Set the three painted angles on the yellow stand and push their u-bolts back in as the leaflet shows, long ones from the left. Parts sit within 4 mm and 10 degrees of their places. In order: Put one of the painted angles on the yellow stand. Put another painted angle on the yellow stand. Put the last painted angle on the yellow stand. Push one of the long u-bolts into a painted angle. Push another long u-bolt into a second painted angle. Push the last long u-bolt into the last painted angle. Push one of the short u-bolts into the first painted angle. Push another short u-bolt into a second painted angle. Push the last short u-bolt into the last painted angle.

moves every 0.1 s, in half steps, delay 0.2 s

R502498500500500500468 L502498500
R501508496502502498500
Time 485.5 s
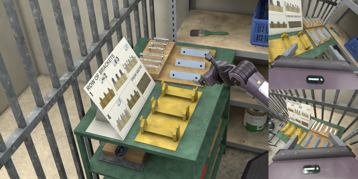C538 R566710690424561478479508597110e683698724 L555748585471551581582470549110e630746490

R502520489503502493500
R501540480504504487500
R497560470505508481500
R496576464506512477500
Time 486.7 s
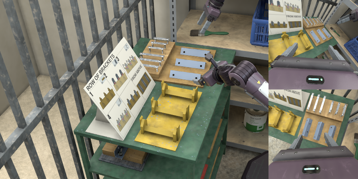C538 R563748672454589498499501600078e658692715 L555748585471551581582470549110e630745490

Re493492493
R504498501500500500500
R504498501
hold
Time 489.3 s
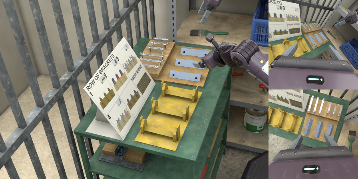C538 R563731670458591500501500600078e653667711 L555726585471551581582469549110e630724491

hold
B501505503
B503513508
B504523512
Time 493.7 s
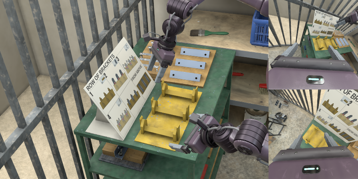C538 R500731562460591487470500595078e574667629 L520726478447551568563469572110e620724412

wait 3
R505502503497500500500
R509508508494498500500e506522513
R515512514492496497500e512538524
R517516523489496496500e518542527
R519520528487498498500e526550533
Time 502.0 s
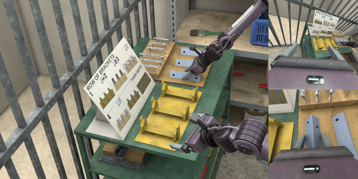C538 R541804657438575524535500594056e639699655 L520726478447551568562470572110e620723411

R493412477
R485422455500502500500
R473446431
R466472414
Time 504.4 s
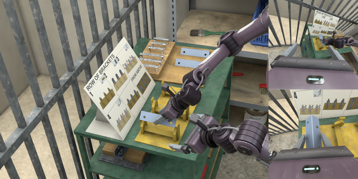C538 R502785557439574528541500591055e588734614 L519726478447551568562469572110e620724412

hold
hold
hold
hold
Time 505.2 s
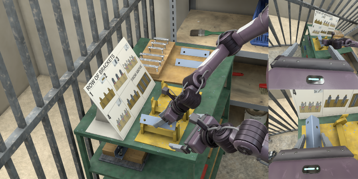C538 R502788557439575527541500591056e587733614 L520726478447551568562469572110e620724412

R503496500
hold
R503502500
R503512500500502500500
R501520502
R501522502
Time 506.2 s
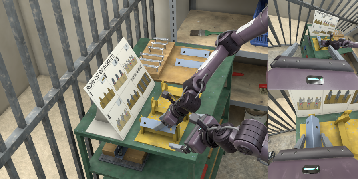C538 R502794558440575528542500591056e586733614 L520726478447551568562469572110e620724412

hold
hold
hold
hold
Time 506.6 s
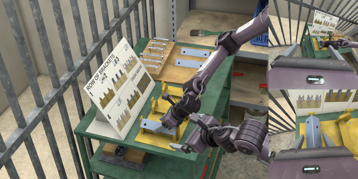C538 R502795558440575528541500591074e585732613 L520726478447551568563470572110e620724412

R504498502
hold
hold
hold
R501480502
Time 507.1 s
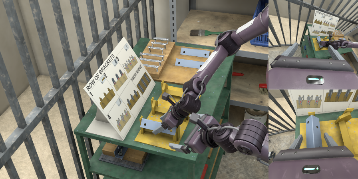C538 R502795558440575528541500591078e585732613 L520726478447551568563469572110e620724412

R501456502
R505428503
R510414512
R521428540
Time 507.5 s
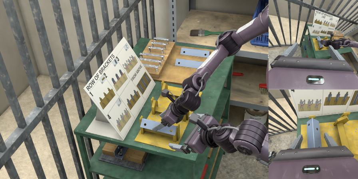C538 R502789558440575528541500591078e586733614 L520726478447551568563469572110e620724412

R534456571501498502500
R543484590
R548500599 L503498503
R550506602e575478572
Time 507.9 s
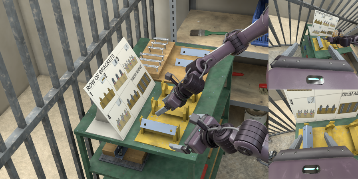C538 R507776568439574527540500591078e595736619 L520726478447551568563469572110e620724412

R551506599500498500500e577464574
R551506599e571450574
R549506600e568438570
R549508600501500502500e567424563
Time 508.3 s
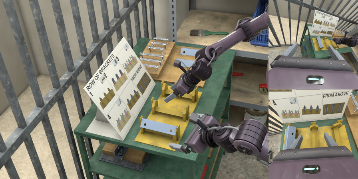C538 R518777590438574526539500592078e612731636 L520726478447551568563470572110e620724412

R551508599501498502500
R551508599
R551506599500498500500
R551506599
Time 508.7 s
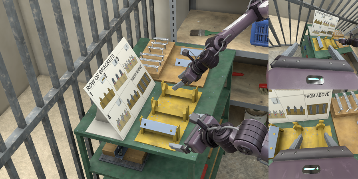C538 R527779609438574526539500592078e627714650 L520726478447551568563470572110e620724412

R551506599500498500500
R551506599
R551506599
R551506599501498502500
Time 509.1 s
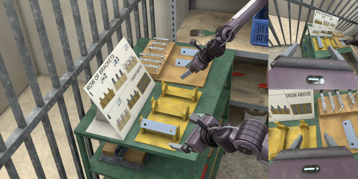C538 R539780634437574525537500593078e639694656 L520726478447551568563470572110e620723412

R549508597
R549512597
R549518597
R547524592
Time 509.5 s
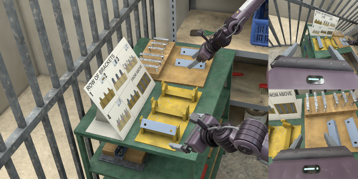C538 R550782656437573525536500593078e645678656 L520726478447551568563470572110e620723411

R543530584500498500500
R533526564
R524520540
R513510518
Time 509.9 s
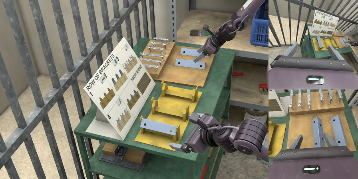C538 R559787673437573524536500593078e646674656 L520726478447551568563470572110e620723411

hold
hold
hold
hold
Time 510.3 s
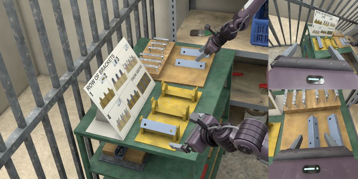C538 R562790679437573524535500594078e646675656 L520726478447551568563470572110e619723411

hold
R500498497
hold
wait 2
R494506502
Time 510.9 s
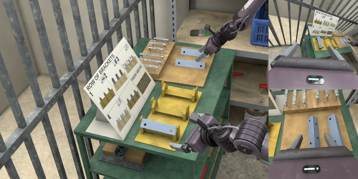C538 R561790679437573524535500594078e646675656 L520726478447551568563470572110e620723411

R484516506
R474530509
R466540513
R465542511
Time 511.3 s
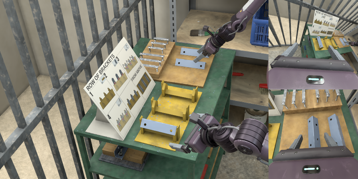C538 R560792679436573524535500594078e645678656 L520726478447551568563470572110e620723411

R471540509
R481532506
R491520502
R500508500
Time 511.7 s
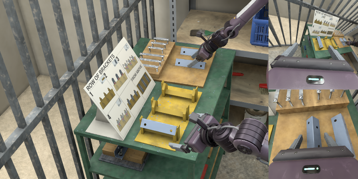C538 R551803683437573524535500594078e643691656 L520726478447551568563470572110e619723411

hold
R503500497
R502500499501500502460
R502498499501500502460
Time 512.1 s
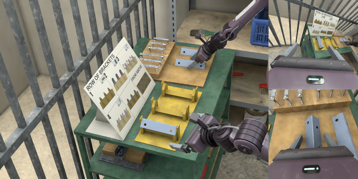C538 R551805683437573524535500594078e642694656 L520726478447551568563470572110e620723412

R502498499500500500460
hold
R502498499500500500460
R502498499500500500460
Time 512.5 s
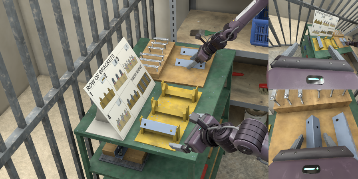C538 R551805683436573524535500594065e642694656 L520726478447551568563470572110e620723411

R502498499500500500490
R502498499500500500490
R502498499500500500490
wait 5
R502480499
R502458499
R499430498
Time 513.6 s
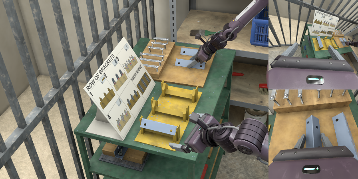C538 R551805683436573524535500594056e642694656 L520726478447551568563470572110e620723411

R499412493
R492410472
R484422448
R473452423498502501500
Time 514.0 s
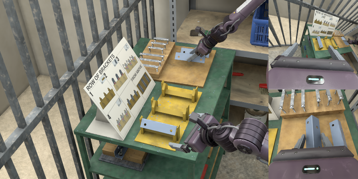C538 R551792683437573525536500593056e644683656 L520726479447551568563470572110e620723412

R465474407
R464490397500502500500
R463494395501502502500
R464496394
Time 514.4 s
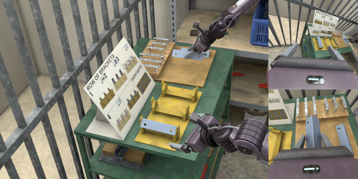C538 R546781670437573525536500593056e645678656 L520726478447551568563470572110e620723411

R464494397
R464494397500502500500
R464494397
R464496394500502500500e453580485
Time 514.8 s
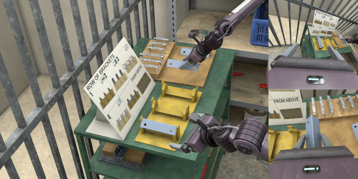C538 R537780644437573526538500593056e641689656 L520726478447551568563470572110e620723411

R464496397e446578480
R464494397498502501500
R466496395
R465496395
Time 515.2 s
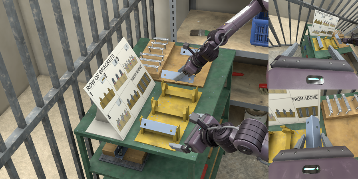C538 R529780625437573527539500592056e632706653 L520726478447551568562470572110e619724411

R467498397500502500500
R469510408
R475524424
R486534456
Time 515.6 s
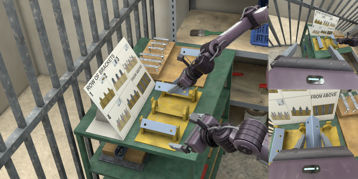C538 R520779599438573528541500591056e618723644 L520726478447551568563470572110e619724411

R497534484
R503520500
R504506502
hold
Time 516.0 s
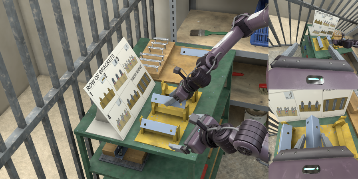C538 R515787588438573528541500591056e608726638 L519726478447551568562469572110e620724411

hold
hold
hold
hold
